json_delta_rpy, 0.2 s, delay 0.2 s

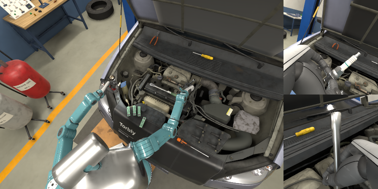R 456 -820 944, 81 -28 -51, -27 -96 9, 0, tips 11 39 126, 17 46 124, 6 45 61. L 535 -234 1168, -20 -86 -46, -96 26 -6, 2, tips 18 -34 106, 19 -57 108, 7 -45 63. Base. Camera -35 -241 2006, 46 -13 -88, -38 -92 -7

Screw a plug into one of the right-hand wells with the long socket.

{"right": {"position": {"x": -1.5, "y": 0.6, "z": -0.2}, "rotation": {"roll": 0.0, "pitch": -0.3, "yaw": 0.0}}, "left": {"grip": 0.00, "thumb": {"thumb_x": -0.5, "thumb_y": 1.0, "thumb_z": 1.0}, "index": {"index_x": 0.3, "index_y": 1.0, "index_z": -0.7}}}
